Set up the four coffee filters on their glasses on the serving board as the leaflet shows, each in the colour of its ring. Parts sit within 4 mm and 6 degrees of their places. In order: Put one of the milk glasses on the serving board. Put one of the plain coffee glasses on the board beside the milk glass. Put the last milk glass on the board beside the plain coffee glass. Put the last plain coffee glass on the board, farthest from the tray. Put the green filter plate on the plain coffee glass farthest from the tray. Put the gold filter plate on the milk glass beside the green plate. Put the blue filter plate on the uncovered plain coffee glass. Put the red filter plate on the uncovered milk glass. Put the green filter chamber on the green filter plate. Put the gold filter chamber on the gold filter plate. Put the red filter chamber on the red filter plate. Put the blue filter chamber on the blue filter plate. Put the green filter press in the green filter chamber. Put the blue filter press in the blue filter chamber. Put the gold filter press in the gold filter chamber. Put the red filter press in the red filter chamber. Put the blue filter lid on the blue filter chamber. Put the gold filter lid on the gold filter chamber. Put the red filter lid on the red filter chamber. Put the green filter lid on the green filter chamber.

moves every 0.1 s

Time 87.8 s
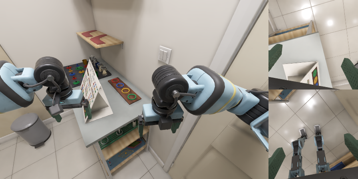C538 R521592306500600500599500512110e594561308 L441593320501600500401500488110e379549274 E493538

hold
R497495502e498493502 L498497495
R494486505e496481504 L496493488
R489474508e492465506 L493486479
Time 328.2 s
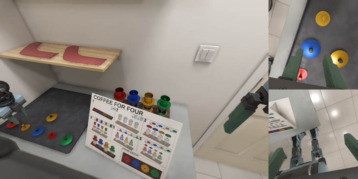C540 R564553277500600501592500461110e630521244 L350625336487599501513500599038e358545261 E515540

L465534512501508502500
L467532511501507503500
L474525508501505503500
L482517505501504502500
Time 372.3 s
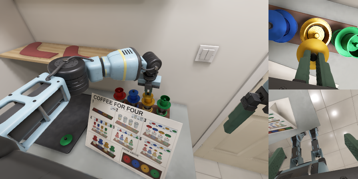C540 R564553277500600501592500461110e630521244 L521608369504599516597500475012e451545322 E515540

L506510506
hold
hold
hold
hold
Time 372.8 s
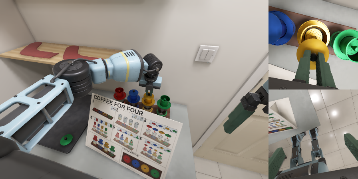C540 R564553277500600501592500461110e630521244 L523610370505599516597500476012e454547321 E515540

L501502510
L503503518
L504506515
L502509509
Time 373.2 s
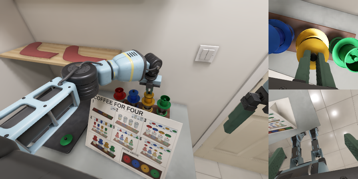C540 R564553277500600501592500461110e630521244 L524612375504599516597500476012e459549320 E515540

L500510505
L500509502
hold
hold
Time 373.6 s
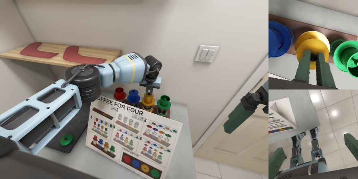C540 R564553277500600501592500461110e631521244 L524615376504599517597500476012e461551320 E515540

hold
L500501500
L500501500500500500516
hold
hold
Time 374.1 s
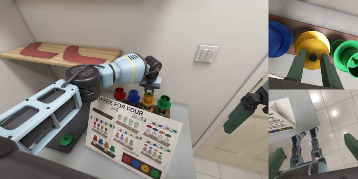C540 R564553277500600501592500461110e631521244 L524615376504599517597500476028e461551320 E515540

L500500500
hold
hold
L500491500
L498480498499502500512
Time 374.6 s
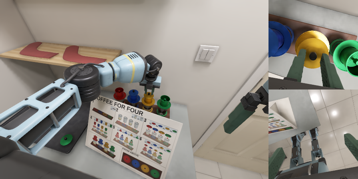C540 R564553277500600501592500461110e630521244 L524612376504599517597500475029e461550320 E515540

L491470491498505501500
L482465482497508501500
L474464475496510501500
L469467470495510502500
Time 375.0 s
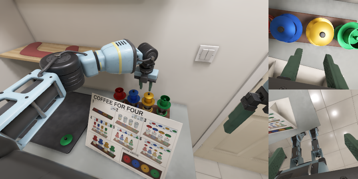C540 R564553277500600501592500461110e630521244 L517599369505599512594500465040e448542322 E515540

L466471467495510502500
L464474465495510502500
L462478465495509503500e456485495
L460481466496509502500
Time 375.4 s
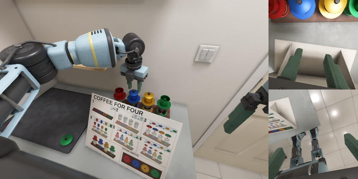C540 R564553277500600501592500461110e631521244 L499586352502600505587500450040e428535321 E515540

L458484467496509502500
L456487469497509502500
L453492473498509501500
L450496477498510501500
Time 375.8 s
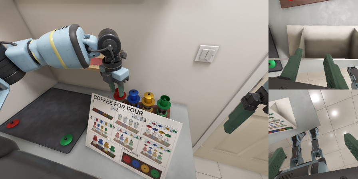C540 R564553277500600501592500461110e630521244 L479582340501600502579500439040e407533316 E515540

L448500482498509501500
L447503486498509501500
L445507490498508501500e456506471
L446509494499508502500
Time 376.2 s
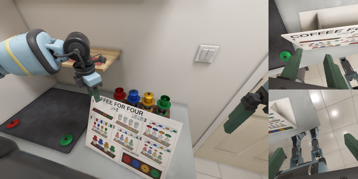C540 R564553277500600501592500461110e631521244 L455583334500600500570500429040e387536304 E515540

L446510496499507502500
L446512496497506502500
L446514497497506503500
L447515499497506504500
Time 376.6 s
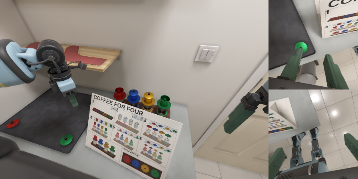C540 R564553277500600501592500461110e631521244 L432589333497600497563500422040e372541290 E515540

L447516500497505505500
L448517501496505505500
L448519501496506506500
L448520503496506507500
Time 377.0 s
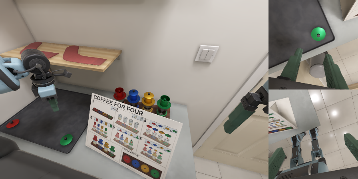C540 R564553277500600501592500461110e631521244 L408597333488599492555500417040e365545279 E515540

L449521504496506507500
L449522505496507507500
L450522507496508507500
L451523508497508507500
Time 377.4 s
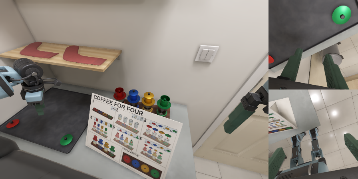C540 R564553277500600501592500461110e631521244 L386607336477597487546499411040e362547274 E515540

L451524509497508507500
L451524509497508507500
L451524510498508507500
L451523511498509507500
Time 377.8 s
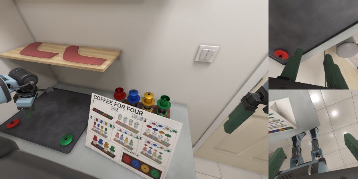C540 R564553277500600501592500461110e631521244 L363618340466593486535499406040e362549274 E515540

L451522511499510507500
L451523510499510507500e502501505
L451522509499509507500
L450520510500509507500
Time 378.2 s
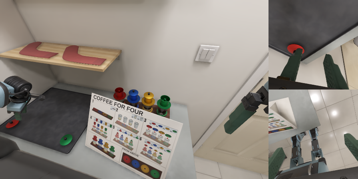C540 R564553277500600501592500461110e630521244 L341627343455589490521499402040e363550276 E515540

L449521508500509507500
L450520508500509507500
L450519507500509507500
L453518505500509506500
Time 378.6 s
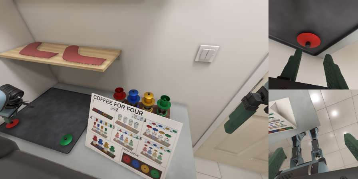C540 R564553277500600501592500461110e630521244 L318636346445583495508499400040e366554281 E515540

L464515504501507504500
L476511503501505502500
L489506502
L497501502501501500500
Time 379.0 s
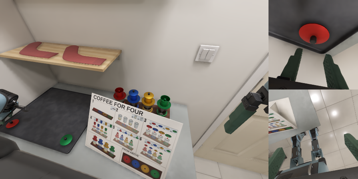C540 R564553277500600501592500461110e630521244 L309640346442582499502499400040e369558285 E515540

hold
hold
L501501500
hold
L499505501
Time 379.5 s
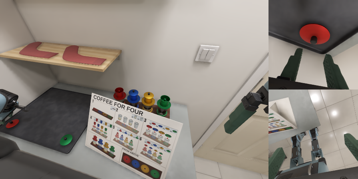C540 R564553277500600501592500461110e630521244 L309640346443582499501500400040e369558285 E515540

L496512503
L496517503
L498518502
L499513500
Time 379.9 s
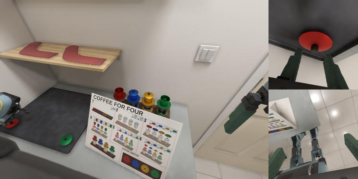C540 R564553277500600501592500461110e630521244 L308647347443582499502500400040e374564289 E515540

L500505500
hold
L500500500
L500500500500500500460
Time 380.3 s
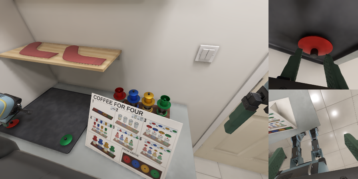C540 R564553277500600501592500461110e630521244 L308648347443582499501500400040e375566290 E515540

hold
hold
hold
hold
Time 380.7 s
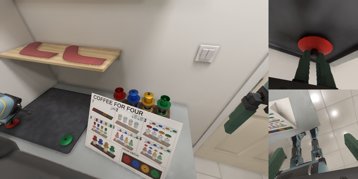C540 R564553277500600501592500461110e630521244 L308648347443582499501500400013e375566290 E515540

hold
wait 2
L501493500
L505486500
L518483501
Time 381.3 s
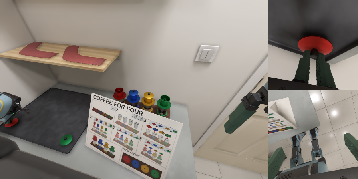C540 R564553277500600501592500461110e630521244 L309645347443582499501500400012e372562288 E515540

L532484503
L541486503
L544489501
L537493500e496490495
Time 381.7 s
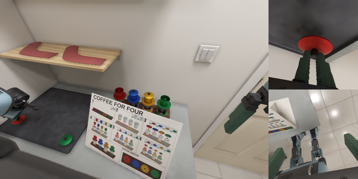C540 R564553277500600501592500461110e630521244 L323639348443582500501500400012e367555282 E515540

L525497499
L513499499
hold
hold
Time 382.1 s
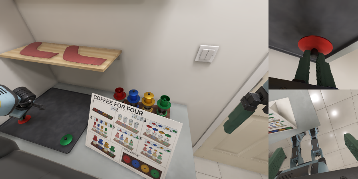C540 R564553277500600501592500461110e630521244 L332638348443582499501500400012e366553282 E515540

hold
hold
B500499499
B498496494
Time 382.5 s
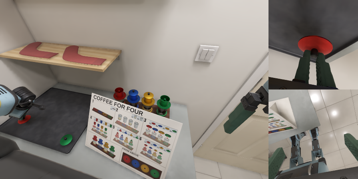C540 R564553277500600501592500461110e631521244 L332638348443582499501500400012e367553282 E515540

B495489484
B491482473
B488476464
B485472458
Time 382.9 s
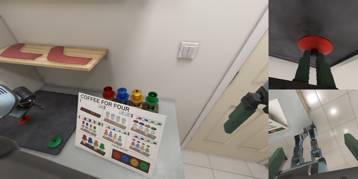C540 R564553277500600501592500460110e629521247 L332638348443582499501500400012e364553281 E515540

B484469455
B484469455
B485472457
B488476463
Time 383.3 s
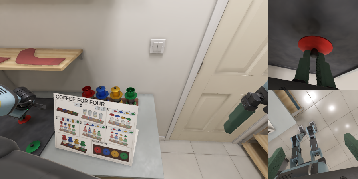C540 R564553277500600501592500461110e630521244 L332638348443582499501500400012e366553282 E515540

B491481472
B494488482
hold
hold
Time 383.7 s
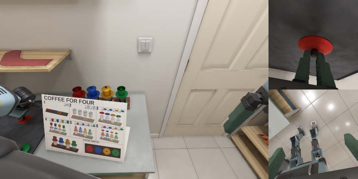C540 R564553277500600501592501461110e630521245 L332637348442582499501500400012e366553282 E515540

hold
hold
hold
hold
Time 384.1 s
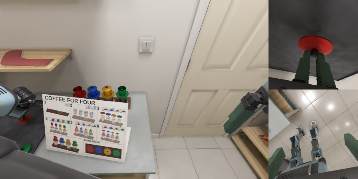C540 R564553277500600501592500461110e630521244 L332638348443582499501500400012e366553282 E515540

hold
hold
L500490499500502500500
L502477496500505500500
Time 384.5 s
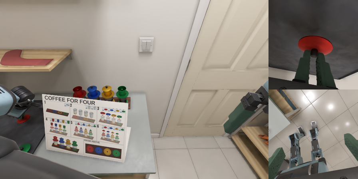C540 R564553277500600501592500461110e631521244 L332636348443582500500500400012e366553280 E515540

L504465491500508500500
L506457488500510500500
L508453486500511500500
L510452485499512500500
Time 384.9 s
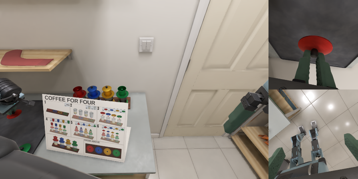C540 R564553277500600501592500461110e631521244 L336615343444582510483501402012e359549265 E515540

L512451486499513500500
L513452487500512500500
L514451489500512500500e495503474
L515451492499512500500e498504484
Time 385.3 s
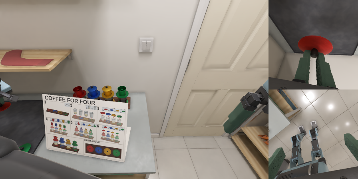C540 R564553277500600501592500461110e630521244 L341596338446582520466501406012e355549251 E515540

L516451497499512500500e499502491
L518451501499512500500e500501500
L518450505500512500500
L519452509500513500500
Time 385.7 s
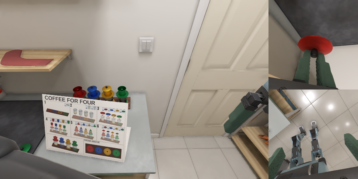C540 R564553277500600501592500461110e630521244 L349571338451582531447500415012e355549249 E515540

L519454513499513500500
L520455518500513500500
L524460525500513500500
L526466531500511500500
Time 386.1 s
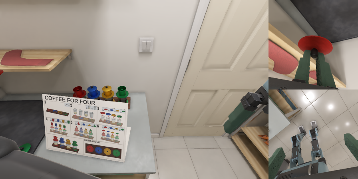C540 R564553277500600501592500461110e631521244 L358554346457582538433500426012e357545260 E515540

L528477537500509500500
L530486542500507500500
L532492543
L533494541e522486538
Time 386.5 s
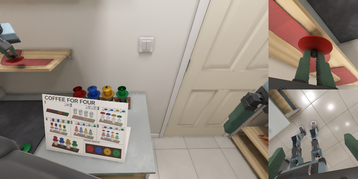C540 R564553277500600501592500461110e631521244 L373547366462582542426500433012e365540278 E515540

L534496539501498500500e525485537
L535496537501496500500
L538498536500495500500
L539499534501494500500
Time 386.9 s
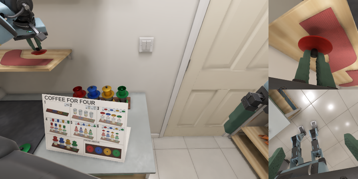C540 R564553277500600501592500461110e630521244 L389545382459582539430500428012e378533295 E515540

L540502531501492501500
L542505528500491501500
L542511526500489500500
L540518524501487500500
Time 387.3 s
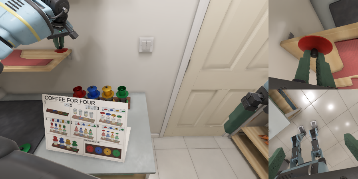C540 R564553277500600501592500461110e630521244 L407549394453582533443500418012e397530310 E515540

L532529519501485500500
L523539514500484500500
L511547509500485500500
L502550504500487500500
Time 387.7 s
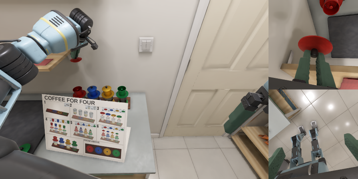C540 R564553277500600501592500461110e630521244 L415567400447582521463500407012e413535318 E515540

L494551499500487500500
L490551496500487500500
L487551494500488500500
L485550492500488500500
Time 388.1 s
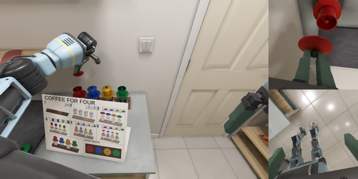C540 R564553277500600501592500461110e630521244 L411590398444582510482500402012e415546320 E515540

L484547490500487500500
L484543489500487500500
L487533490500489500500
L490522491500492500500
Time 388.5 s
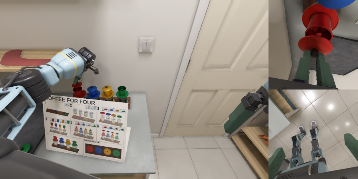C540 R564553277500600501592500461110e631521244 L404607393443582500500500400012e415555319 E515540

L495511495
L498504498500499500500
hold
hold
L499505500
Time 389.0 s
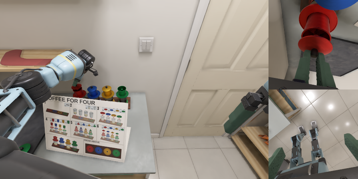C540 R564553277500600501592500461110e630521244 L403609392443582498503500400012e414556319 E515540

L498510500
L499511500
L500509500
L500505500
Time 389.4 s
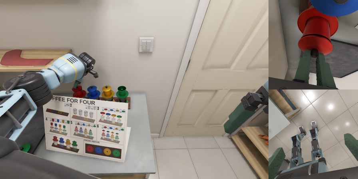C540 R564553277500600501592500461110e630521244 L403613392443582498502500400012e415558319 E515540

hold
L500500500
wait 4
L499500500
hold
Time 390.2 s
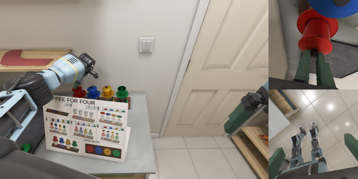C540 R564553277500600501592500461110e630521244 L403614392443582498502500400012e415558319 E515540

hold
hold
L500500500500500500516
hold
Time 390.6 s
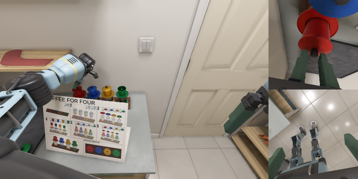C540 R564553277500600501592500461110e630521244 L403614392443582498502500400027e415558319 E515540

hold
hold
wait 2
L501493500
L504485500500501499512
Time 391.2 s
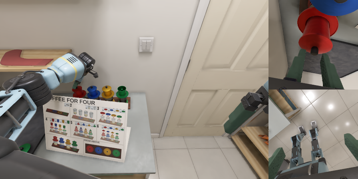C540 R564553277500600501592500461110e630521244 L403611392443582499502500400028e415558319 E515540

L516482498500503496500
L529484495500506493500
L535484490500508489500
L536483485499509487500
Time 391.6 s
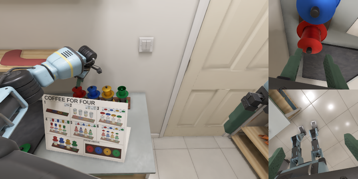C540 R564553277500600501592500461110e630521244 L414605390452588503494500400040e409554317 E515540

L528483479498509485500
L519484474498509484500
L511484469497508483500
L507483465496507483500
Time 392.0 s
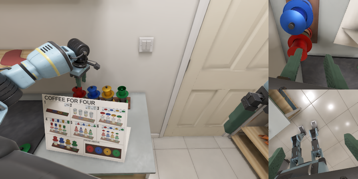C540 R564553277500600501592500461110e630521244 L424596377477597506479501402040e396553311 E515540

L502480460496506484500
L499477456496505486500
L497476454496504488500
L495477454496503489500
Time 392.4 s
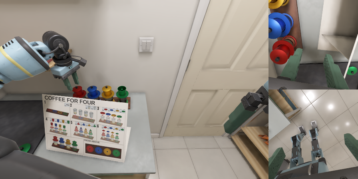C540 R564553277500600501592500461110e631521244 L423586357497600502472501404040e380551299 E515540

L491481453496501490500
L486486452496500491500
L479495454497500492500
L473506457498499494500
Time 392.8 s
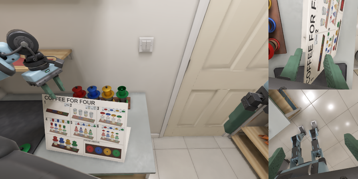C540 R564553277500600501592500461110e630521244 L416582337509600498472501404040e366548282 E515540

L469517463498497495500
L466524470498496496500
L465529476498496498500
L465533481499496498500
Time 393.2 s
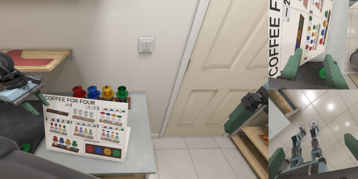C540 R564553277500600501592500461110e631521244 L401593324514599497477500403040e357543260 E515540

L465536485500495498500
L465536487500495499500
L465537489500495499500e498495481
L465538490500494499500e499498487
